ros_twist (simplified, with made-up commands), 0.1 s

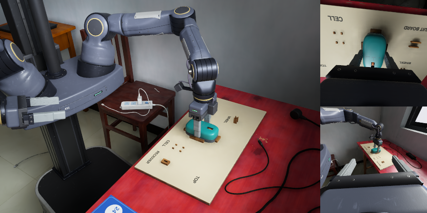R 396 -195 245, 35 91 -21, 93 -31 19, 110. L 589 196 41, 0 1 -100, -18 98 1, 62. Camera 1050 -440 661, -60 57 -56, 71 70 -5

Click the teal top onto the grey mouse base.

right_twist: {linear: {x: 0.000, y: 0.000, z: 0.000}, angular: {x: 0.00, y: 0.00, z: 0.00}}
right_gripper: {position: 0.110}
left_twist: {linear: {x: -0.001, y: -0.002, z: -0.021}, angular: {x: 0.00, y: 0.00, z: 0.00}}
left_gripper: {position: 0.053}
